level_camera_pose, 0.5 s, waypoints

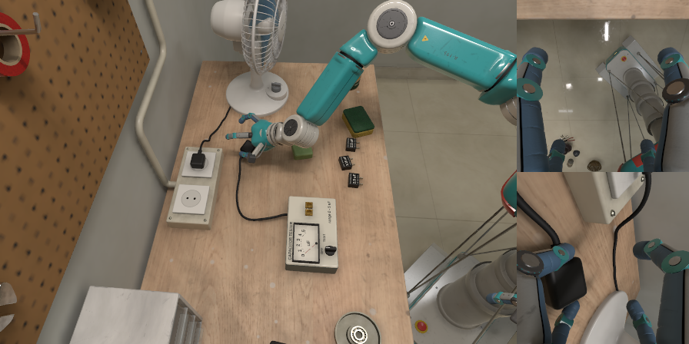R -79 756 616, -71 58 41, 2 -56 83, 78, tips 0 -45 123, 47 0 123, 0 47 123, -46 0 123. L 382 556 68, 0 100 0, -64 0 77, 126, tips 0 73 123, 73 0 123, 0 -73 123, -73 0 123. Camera 814, -4 83 55, 100 4 0
R480689404429558541502444583078t500500500i500500500m500500500r500500500 L595639267500600500436500577126t500500500i500500500m500500500r500500500

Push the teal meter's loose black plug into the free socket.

R480689404429558541501443582085t500493500r500500499
